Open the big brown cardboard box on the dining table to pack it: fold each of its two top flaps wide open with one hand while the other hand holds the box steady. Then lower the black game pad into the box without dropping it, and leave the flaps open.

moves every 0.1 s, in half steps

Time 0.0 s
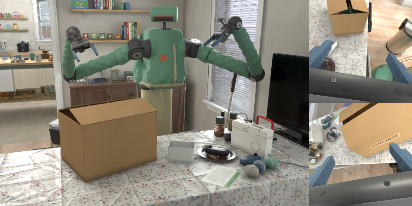C514 R400545701552565444416528453110e338591822 L581527708423561479476503597110e685581786

R501496503500500500470 L503498504
R498502499498498499500 L497500501498500499500
R495512493498496499500 L488504498494502499500
R486530479496492498500 L469514491486504497500
R476546467492488498500 L452524484480508494500
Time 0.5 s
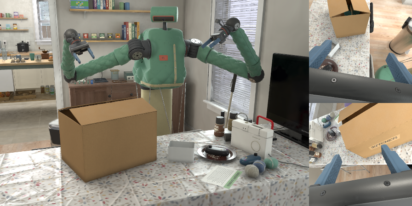C514 R398550698555563446418528449080e339592822 L577530707424561476478510597110e684582785

R469562455490484497500 L437530479475510492500
R464572448488482496500 L428536474471510492500
R463574445487482495500e507514490 L426538473471510492500
R462576447487480495500 L424540472469510491500
R462576447488480496500 L423536474469512491500
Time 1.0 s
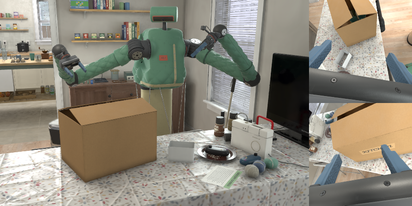C514 R389567685565556449428525435080e341598822 L559538700426560469488533594110e675588776

R462574447488482496500 L426536473469512491500
R464574448488482496500 L426536473468510492500
R462576447488480496500 L426538473468510492500
R461576446488480496500 L423538474469510491500
R462574447488482496500 L424536472469510491500
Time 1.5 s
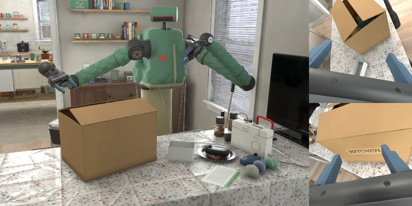C514 R378590669577548458443520420080e344602814 L537550691428556459502560580110e664594768

R463574445487482495500 L423536474469512491500
R462574447487482495500 L426536473471512492500
R461576446488480496500 L423536474468510492500e442530472
R462576447488480496500 L423536474468510492500e441530474
R462574447488482496500 L423536474469510491500e441526474
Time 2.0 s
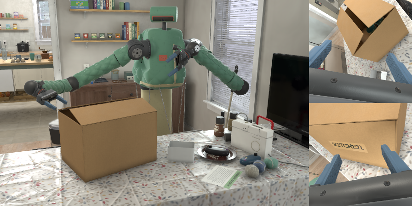C514 R369608655585541466458514410080e346603797 L519559684427550453513577562110e652600762

R462576447488482496500e511472404 L423534474469512491500
R466566453490482497500e503452407 L433530477472510492500
R472552463492486498500e504450414 L446524483476508494500
R476542472492490498500e512466421 L455520486480506494500
R480538474492490498500e524478415 L459516488482506495500
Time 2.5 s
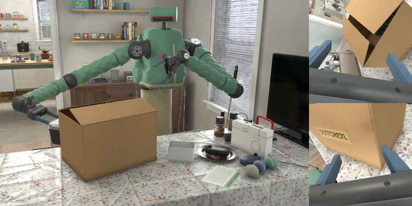C514 R359626643591534476473506404080e347594778 L502568677426543448524588540110e641604758

R481538476494490499500e533490414 L461518489484506496500
R482536477496492500500e541502413 L463516488486504497500
R484534478494492499500e552516412 L465518489487504495500
R489534478494492499500 L463516490487506495500
R500542478494492499500 L458524485486506497500
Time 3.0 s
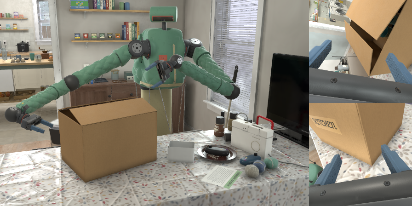C514 R354637636593532482480502402080e355593761 L491573673425539446529592527110e634606755

R509548478496492500500 L456532480488504498500
R524550483498494499500 L457536478492502498500
R537544490498496499500 L461536480
R538534500 L472532485498500499500
R529520504499500502500 L480520492
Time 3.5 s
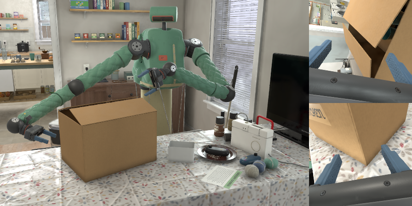C514 R361649631594530486485500401080e366599749 L481583667425538446530593522110e626610753

R517506507 L493508496
hold
R503498506
hold
hold
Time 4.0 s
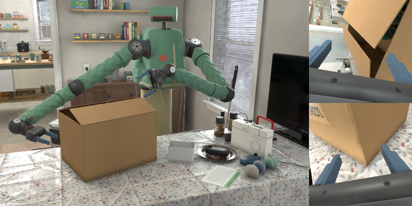C514 R362650631594531485484500401080e366600749 L481584667425538446530593522110e625610753

hold
hold
L502492505
hold
hold
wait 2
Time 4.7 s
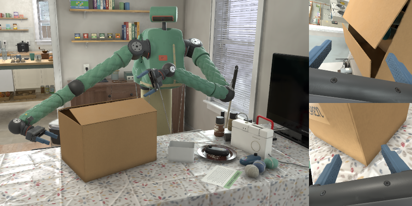C514 R362650631594531485484500401080e366600749 L481583667425538446530593522110e625610753

Re513486471
R503494506e508476472
Re507474470
Re512478468
Re512480468
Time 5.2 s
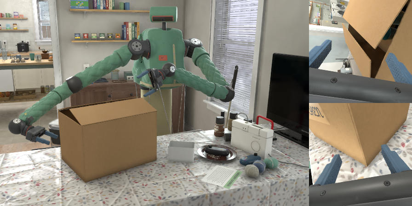C514 R362650631594531485485500401080e363594749 L481583667425538446530593522110e625610753

Re515482467
Re517484466
Re519486467
Re520490465
Re520490465
